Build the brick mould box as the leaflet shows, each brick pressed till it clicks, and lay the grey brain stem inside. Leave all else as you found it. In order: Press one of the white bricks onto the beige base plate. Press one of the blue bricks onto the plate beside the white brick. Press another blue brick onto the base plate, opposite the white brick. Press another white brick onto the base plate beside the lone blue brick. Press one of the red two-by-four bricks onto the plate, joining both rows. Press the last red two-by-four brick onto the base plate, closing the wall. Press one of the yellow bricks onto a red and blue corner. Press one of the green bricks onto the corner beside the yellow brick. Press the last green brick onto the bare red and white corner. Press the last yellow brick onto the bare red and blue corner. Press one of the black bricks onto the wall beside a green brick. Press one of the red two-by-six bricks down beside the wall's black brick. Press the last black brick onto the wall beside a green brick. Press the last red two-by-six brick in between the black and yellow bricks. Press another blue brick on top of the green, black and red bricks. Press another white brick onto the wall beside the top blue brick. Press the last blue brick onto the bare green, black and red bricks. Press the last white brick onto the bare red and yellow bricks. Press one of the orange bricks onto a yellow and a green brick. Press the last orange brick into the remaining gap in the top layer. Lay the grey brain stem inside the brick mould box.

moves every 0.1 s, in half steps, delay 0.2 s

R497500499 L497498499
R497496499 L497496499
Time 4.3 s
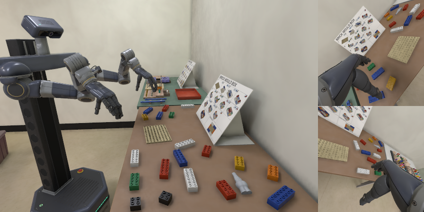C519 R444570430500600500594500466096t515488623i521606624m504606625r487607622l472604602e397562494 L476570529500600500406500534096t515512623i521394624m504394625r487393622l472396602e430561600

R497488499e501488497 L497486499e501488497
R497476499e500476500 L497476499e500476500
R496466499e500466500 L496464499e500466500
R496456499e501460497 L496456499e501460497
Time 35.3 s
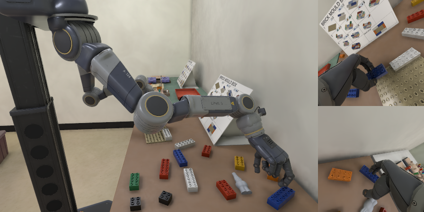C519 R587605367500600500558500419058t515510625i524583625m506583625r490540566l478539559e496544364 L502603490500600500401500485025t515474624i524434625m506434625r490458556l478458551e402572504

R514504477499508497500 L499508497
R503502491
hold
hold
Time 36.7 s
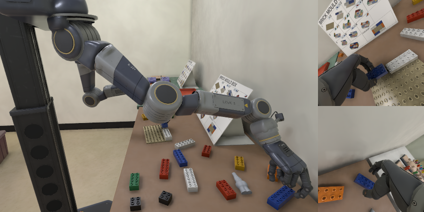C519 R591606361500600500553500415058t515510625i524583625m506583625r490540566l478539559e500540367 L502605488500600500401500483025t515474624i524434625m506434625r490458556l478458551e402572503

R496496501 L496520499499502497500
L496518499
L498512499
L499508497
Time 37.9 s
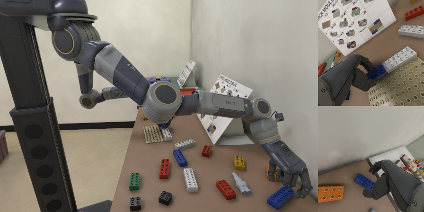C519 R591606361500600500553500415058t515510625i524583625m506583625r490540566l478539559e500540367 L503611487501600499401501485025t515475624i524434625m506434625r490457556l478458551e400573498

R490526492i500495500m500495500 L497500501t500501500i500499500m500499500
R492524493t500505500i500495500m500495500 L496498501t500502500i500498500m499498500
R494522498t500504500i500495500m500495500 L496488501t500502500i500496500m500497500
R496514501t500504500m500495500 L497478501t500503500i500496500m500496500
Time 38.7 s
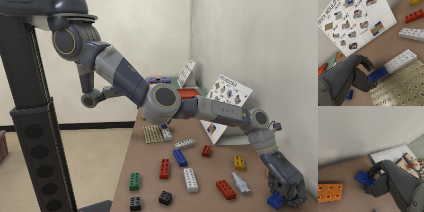C519 R589614359500600500553500415033t515523625i524571625m506570625r490540566l478539559e499542369 L503605488501600499401501485040t515481624i524426625m506426625r490459559l478460554e402572502

Rt500506500i500496500m500495500 L534502507r500500504l500500504
Rt500501499i500496500m500500499 L518508504r500500502l500500502
Rt500508498i500498500m500496499 L504516501r500500502l500500502
Rt502522493i499492498m500490496r500500498l501500498 L497520501
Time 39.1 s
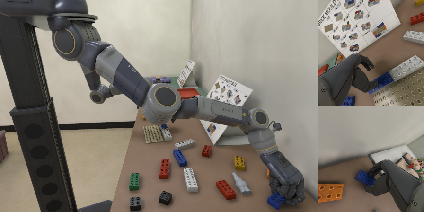C519 R590614360500600500553500415029t515524625i524568625m506568626r490540566l478539559e499542369 L509606489499600500401499484039t515481624i524426625m506426625r490459564l478461558e410569511

Rt503534488i498486496m499484494r500500497 L497522501r500500502
Rt504536486i498484495m499482493l501501497 L497524501e497502501
Ri498483494m499482492r500500497 L497532501t500499500e496502499
Rr500500497l501500498 L497538503e492504493
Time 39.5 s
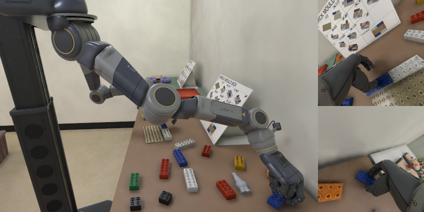C519 R589614359501600500553500415026t515527624i524568625m506568625r490540563l479539557e499542369 L510608489500600500401500484040t515481624i524426625m506426625r490459566l478460559e410569511

Rl500500498 L497536501t501498501
Rr500500497l500500498 L496538501
L495538503
Rr500501497l500501498 Lt502497502
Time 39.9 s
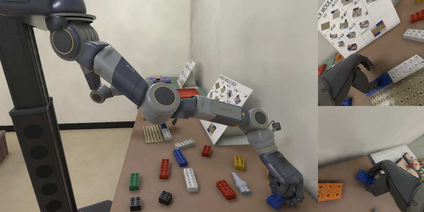C519 R589614359501600500553500415026t515527624i524568625m506567625r490540560l479540554e499542370 L510609489499600499401499484040t514482623i524426625m506426625r490459566l478460559e411569512

L495528503t502497502
L496516501503500497500
Rm500483493r500501498l500501498 L497500501
L497488501
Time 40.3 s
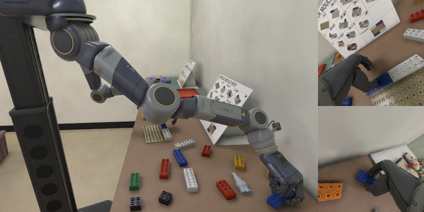C519 R589614359500600500553500415026t515527624i524567625m506567625r490541558l478541552e499542369 L509608489498600500401498484039t515480625i524426625m506426625r490459566l478460559e411569512

L496486501
Rr499502499 L494490498t500500499
Lt499501499
Lt499502499
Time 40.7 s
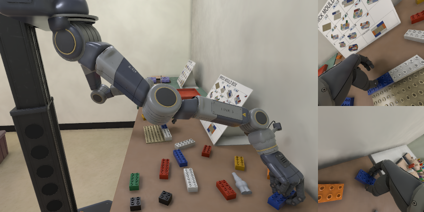C519 R589614359500600500553500415026t515527625i524567625m507567625r490542556l478542551e499542369 L509607489500600500401500484037t516479625i524426625m506426625r490459566l478460559e410570511

R497496501 L499498502t499504500i500497500m500497500
R497490501 L499490502500504500500t500510500i500490500m500491500
R496482501 L497482501500508500500
R489470507500498500500 L497480501500518500500t500507500
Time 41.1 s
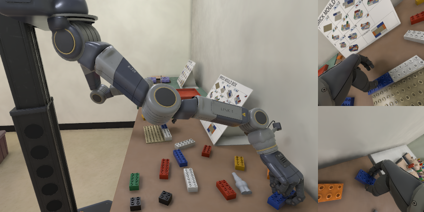C519 R589613359500600500553500415026t515527625i524567625m507567625r490543556l478542551e499542368 L510606489500600500401500485045t515483625i524423625m506423625r490459566l478460559e411569511

R480458515500496500500 L497482501500530500500e506488532
R464458532500490500500 L498484499500538500500e506484540
R448466548500484500500 L497484501498538499500e508480540
R436476559500480500500e453532472 L497486501498538499500
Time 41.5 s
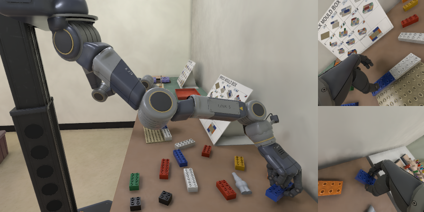C519 R584605364501600500557500418026t515527625i524567625m507567625r490543556l478542551e494545363 L510601488500600501400500509058t515489625i524416625m506417625r490459566l478460559e412567517

R427484567499478502500 L497486501500538500500
R422492571499476502500 L498486499500538500500
R419498574500476500500 L498486499500540500500
R417500578500476500500e448536499 L498486499500540500500
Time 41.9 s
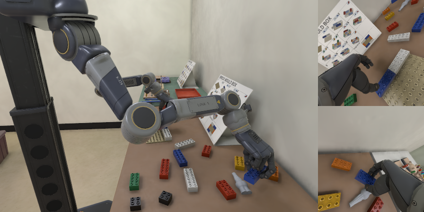C519 R568602379501600500571499429026t515527625i524567625m507567625r490543556l478542551e482553358 L510598488500600500407500537058t515490625i524416625m506417625r490459566l478460559e414562525

R417500578499474502500e453530501 L498486499498538499500
R418500576499474502500e453528508 L498486499498538499500
R418500576502474501500e454528512 L498486499500538500500
R417500578502474501500e456524513 L498486499500538500500
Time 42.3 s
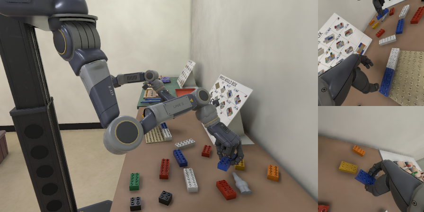C519 R551602396500600499583499444026t515527625i524567625m507567625r490543556l478542551e470561359 L510595488500600500422500563058t515490625i524416625m506417625r490459566l478460559e418557532

R416500575500474500500e460522514 L500486500500538500500
R416500575499474502500e463518515 L500486500499538502500
R418500576499476502500e470514515 L498488499499534502500
R418500576500476500500e477512513 L498490499500526500500
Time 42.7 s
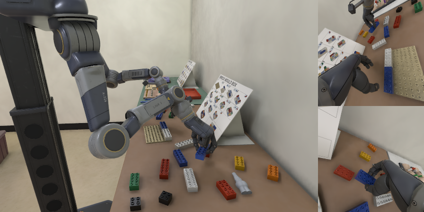C519 R535602411501600500591499459026t515527625i524567625m507567625r490543556l478542551e460566362 L510593488500600500441500581058t515490625i524416625m506417625r490459566l478460559e425551536

R418500576502474501500e484510511 L498494499500516500500
R419500574501474503500e491508514 L498496499500508500500
R417500574499474502500e496506518
R416500575500474500500e499508523
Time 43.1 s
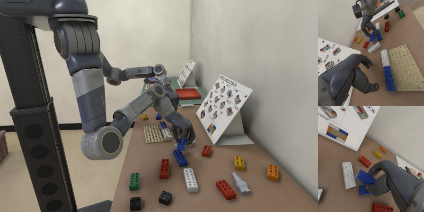C519 R517602428500600500597500477026t515527625i524567625m507567625r490543556l478542551e456568365 L510592488500600500453500588058t515490625i524416625m506417625r490459566l478460559e428549537

R418500576500476500500e496510530
R418500576500476500500e489512539
R419502574500474500500e477514543
R419504572501474503500
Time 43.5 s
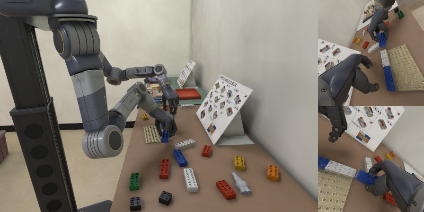C519 R497602447501600500600499499026t515527625i524567625m507567625r490543556l478542551e455570371 L510592488500600500453500588058t515490625i524416625m506417625r490459566l478460559e428548537

R424508570501476503500
R446524549500484500500
R468538527501490498500
R486532510
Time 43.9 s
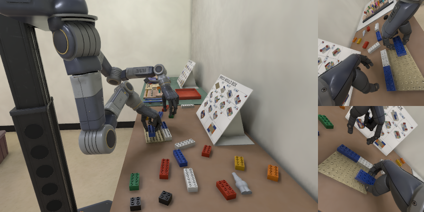C519 R483606460500600499599500514026t515527625i524567625m507567625r490543556l478542551e447573380 L510591488500600500453500588058t515490625i524416625m506417625r490459566l478460559e428548537

R497518501
R499508497
hold
hold
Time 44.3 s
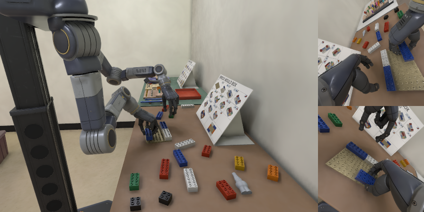C519 R482610460501600500599499515026t515527625i524567625m507567625r490543556l478542551e449573379 L510592488500600500453500588058t515490625i524416625m506417625r490459566l478460559e428548537

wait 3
R501500498 L499498496
hold
R501500498
hold
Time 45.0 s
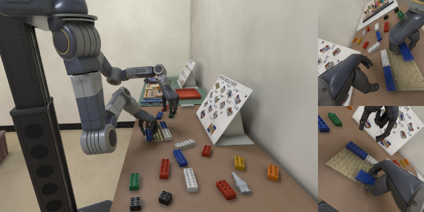C519 R483610460501600500599500515026t515527625i524567625m507567625r490543556l478542551e450573379 L510592488500600500453500588058t515490625i524416625m506417625r490459566l478460559e428548537

hold
R497504497502498501500
R497510497504498499500t505535485
R499512497
R498510499
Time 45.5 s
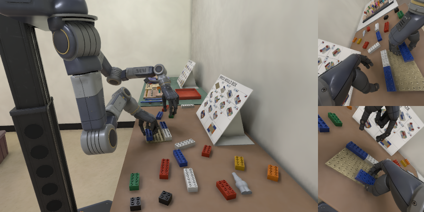C519 R483610460500600501599499516026t515527625i524567625m507567625r490543556l478542551e453572377 L510591488500600500453500588058t515490625i524416625m506417625r490459566l478460559e428548537

R496508499
hold
R498506499
hold
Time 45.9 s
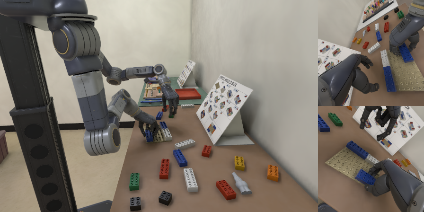C519 R483611460501600502599499516025t516528624i524568625m507568625r490543556l478542551e454572377 L510591488500600500453500588058t515490625i524416625m506417625r490459566l478460559e428548537

hold
R496502499500498500500
R494498498503496499500
R494498498503496499500
R494500498500496500500
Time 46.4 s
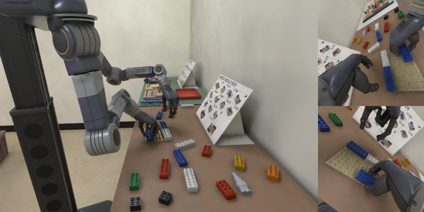C519 R482611460501600502599499517025t517528624i524568625m507568625r490543556l478542551e455572376 L510592488500600500453500588058t515490625i524416625m506417625r490459566l478460559e428549537

R496500499500498500500
R498502499
R498504499
R499506497
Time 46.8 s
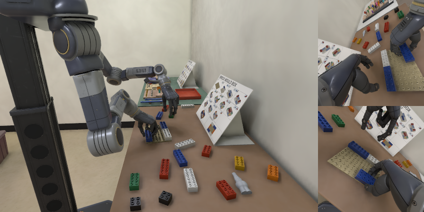C519 R482611460501600503598498519026t517527624i524568625m507567625r490543556l478542551e456571375 L510591488500600500453500588058t515490625i524416625m506417625r490459566l478460559e428548537

R501506498500502500500t503534486i498482494
hold
hold
R498502499t502526491i498487497m499487496
